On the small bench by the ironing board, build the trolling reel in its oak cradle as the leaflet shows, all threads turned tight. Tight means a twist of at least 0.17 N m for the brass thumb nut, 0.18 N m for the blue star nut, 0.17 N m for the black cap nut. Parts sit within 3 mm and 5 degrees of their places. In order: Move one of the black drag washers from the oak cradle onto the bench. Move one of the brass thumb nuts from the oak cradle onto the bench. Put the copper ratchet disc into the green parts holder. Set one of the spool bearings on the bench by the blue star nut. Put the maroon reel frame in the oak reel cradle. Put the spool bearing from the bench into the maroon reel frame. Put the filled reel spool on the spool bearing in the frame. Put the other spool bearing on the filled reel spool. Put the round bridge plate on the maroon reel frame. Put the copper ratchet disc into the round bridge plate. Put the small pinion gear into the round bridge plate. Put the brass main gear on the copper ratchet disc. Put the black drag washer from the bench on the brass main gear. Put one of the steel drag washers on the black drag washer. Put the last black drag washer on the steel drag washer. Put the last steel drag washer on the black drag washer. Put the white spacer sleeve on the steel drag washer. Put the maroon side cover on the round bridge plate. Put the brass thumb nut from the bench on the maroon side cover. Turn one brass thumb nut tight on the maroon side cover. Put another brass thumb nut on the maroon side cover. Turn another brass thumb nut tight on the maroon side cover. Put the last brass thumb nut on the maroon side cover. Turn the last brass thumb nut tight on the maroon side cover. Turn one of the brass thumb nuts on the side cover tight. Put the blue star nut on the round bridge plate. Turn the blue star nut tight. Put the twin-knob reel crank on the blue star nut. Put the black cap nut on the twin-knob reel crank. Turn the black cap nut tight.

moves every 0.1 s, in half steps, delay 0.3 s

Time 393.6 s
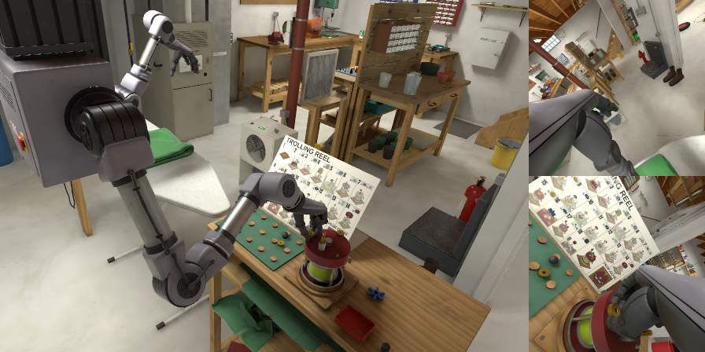C531 R548659442525595480574495567015t515531624i522563624m505561624r489540562l473538556e466648385 L425595616500600500427500432096t515512623i526395624m505394625r484394622l460398603e379610558

R507498503496596499500t501500500i500500499m500499500r500500502l500500501
R504498501t500499500i500501500m500500499r500500502
R500498502498490498500
R496500499500434500500t500500499i500501500m500501499
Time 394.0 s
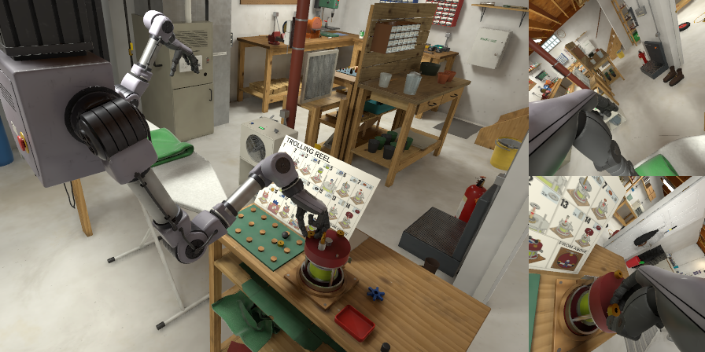C531 R548659442500595468599496488016t514531624i522563625m505562625r489540559l473538554e464649419 L425595616500600500427500432096t515512623i526395624m505394625r484394622l460398603e380610558

R493500497500400500500i500501500m500501500
R493500497500386500500i500500499m500501500
R495500495500380500500i500499500
R497498494500380500500
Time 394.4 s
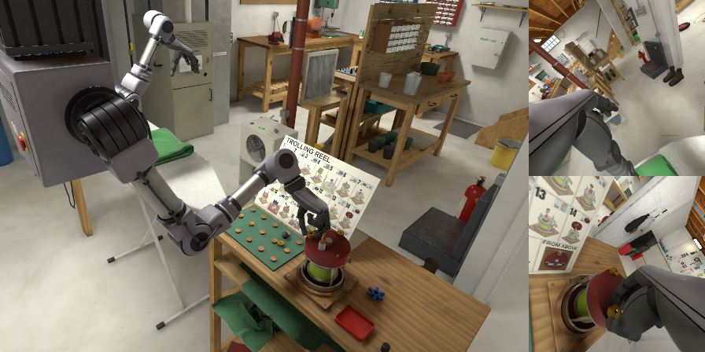C531 R549658443501595467599495488019t514529624i522564625m505563624r489540561l473538555e464649420 L425595616500600500427500432096t515512623i526395624m505394625r484394622l460398603e380609558

R495498495502380500500
R495500495502384502500t500501501
R495500493503392504500
R499500492503398504500t501499501i500502501m500501501r500500505l500500504
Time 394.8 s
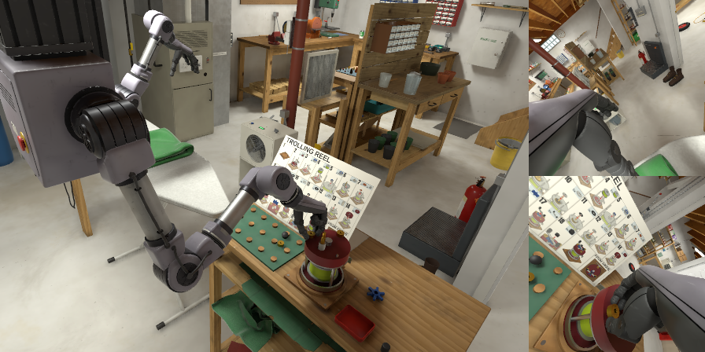C531 R549658442525594477575496565020t514528623i522564624m505564624r489540561l473538555e465649388 L425595616500600500427500432096t515512623i526395624m505394625r484394622l460398603e380609558

R501500494503412504500t501504499i500501500
R503498495503432504500t502513496i500495499m500496499r500500502l500500502
R502496498502484502500t502522493i499489497m500491497r500500497l500500498
R500498502502540502500t502520494i499491498r500500497
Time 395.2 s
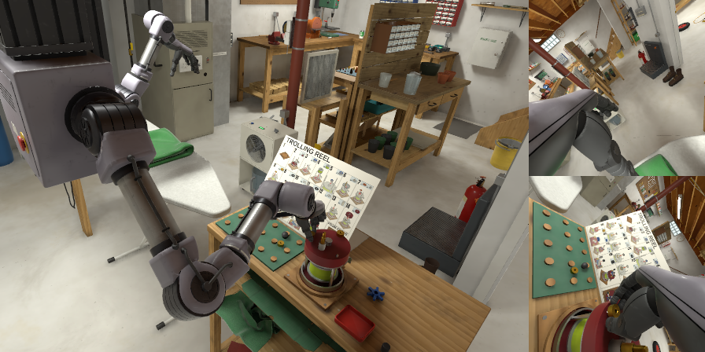C531 R548659442534594501506497600020t514529624i522564625m505564624r489540562l473538556e482622354 L425595616500600500427500432096t515512623i526395624m505394625r484394622l460398603e380609558

R499500506502578502500t501516495r500500497l500500498
R501498508502596500500t501514496m500494498r500500497l500500498
R504498510502606500500t501511496i500494498m500495498l500500498
R508498509500614498500t501509498i500495499m500496499r500500497l500500498
